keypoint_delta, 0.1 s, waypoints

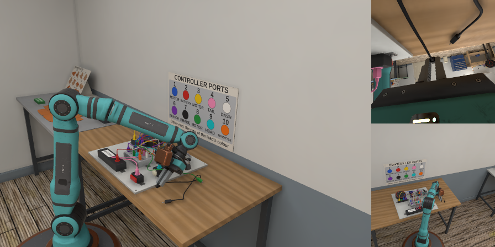R -92 660 1087, -52 65 -55, 73 0 -68, 12. Base. Camera 725, 1 33 94, 100 -3 0

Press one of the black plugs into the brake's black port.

R497542493505500495487500511 B500499500
